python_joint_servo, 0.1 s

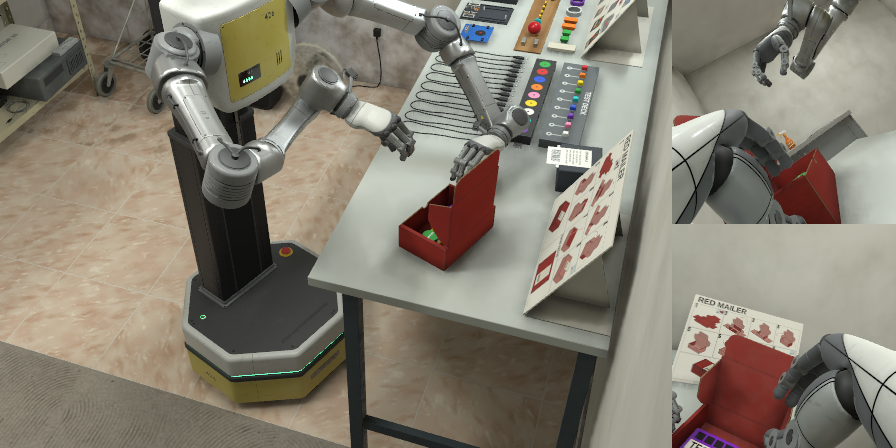R joints 72 42 -83 137 14 -89 117, 547 28 1099, 29 34 -89, 95 -1 31, 32, tips 15 27 134, 24 74 136, 6 75 135, -11 75 131. L joints 40 54 -74 64 -1 70 51, 593 229 896, 4 -74 -67, -4 67 -74, 51, tips 13 -17 134, 25 -85 136, 6 -85 136, -11 -85 132. Torso joints 788. Base. Camera 1483 -1186 2240, -51 54 -67, 75 66 -4
right.servo_j([1.254, 0.726, -1.449, 2.394, 0.240, -1.558, 2.047])
right.gripper.move(0.032)
right.move_thumb(0.015, 0.027, 0.134)
right.move_index(0.024, 0.074, 0.136)
right.move_middle(0.006, 0.075, 0.135)
right.move_ring(-0.011, 0.075, 0.131)
left.servo_j([0.698, 0.951, -1.295, 1.117, -0.020, 1.215, 0.897])
left.gripper.move(0.051)
left.move_thumb(0.013, -0.017, 0.134)
left.move_index(0.025, -0.085, 0.136)
left.move_middle(0.006, -0.085, 0.136)
left.move_ring(-0.011, -0.085, 0.132)
torso.move(0.788)
base.move(0.000, 0.000, 0.000)

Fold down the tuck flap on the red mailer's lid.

right.servo_j([1.261, 0.722, -1.449, 2.376, 0.247, -1.543, 2.045])
right.move_thumb(0.014, 0.027, 0.134)
right.move_index(0.024, 0.075, 0.136)
left.servo_j([0.698, 0.944, -1.298, 1.103, -0.019, 1.223, 0.893])
